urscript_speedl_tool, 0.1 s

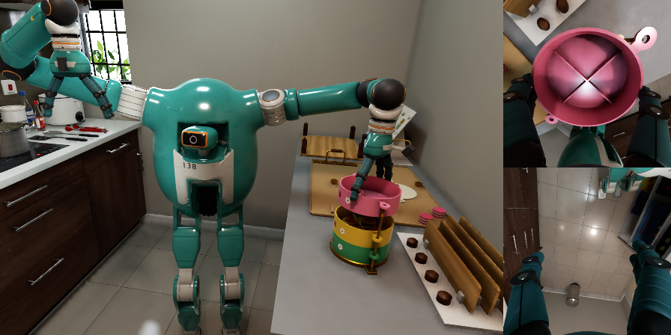R -436 162 782, 0 100 0, 100 0 8, 126, tips 0 -75 146, 12 74 147, -12 74 147. L 313 325 722, -1 100 0, -72 0 -69, 126, tips 0 82 141, 12 -80 143, -12 -80 143. Base. Camera 519, 1 36 93, 100 -3 0

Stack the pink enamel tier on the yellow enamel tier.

speedl(in_tool([0.000, 0.000, 0.000, 0.00, 0.00, 0.00]), a=5) # right
rq_move(0) # right
set_thumb([0.000, 0.000, 0.000]) # right
set_index([0.000, 0.000, 0.000]) # right
set_middle([0.000, 0.000, 0.000]) # right
speedl(in_tool([-0.003, -0.004, 0.006, 0.00, 0.00, 0.00]), a=5) # left
rq_move(0) # left
set_thumb([0.000, 0.000, 0.000]) # left
set_index([0.000, 0.000, 0.000]) # left
set_middle([0.000, 0.000, 0.000]) # left
set_base([0.000, 0.000, 0.00])
